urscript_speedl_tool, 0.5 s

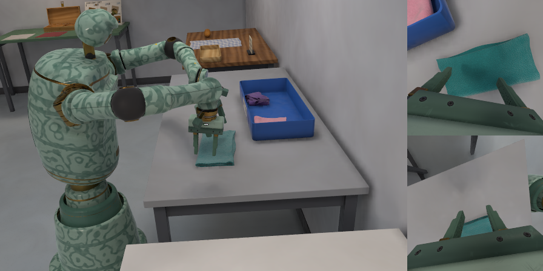R -37 604 1151, -11 99 -2, -99 -10 12, 50. L 6 632 1400, 27 96 -6, -55 10 -83, 103. Base. Camera 1510, -3 43 90, 100 7 0

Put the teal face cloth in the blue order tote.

speedl(in_tool([0.131, 0.063, -0.018, 0.19, -0.07, 0.00]), a=5) # right
rq_move(140) # right
speedl(in_tool([-0.004, 0.090, 0.043, 0.18, 0.46, -0.89]), a=5) # left
rq_move(17) # left
set_base([0.000, 0.000, 0.000])
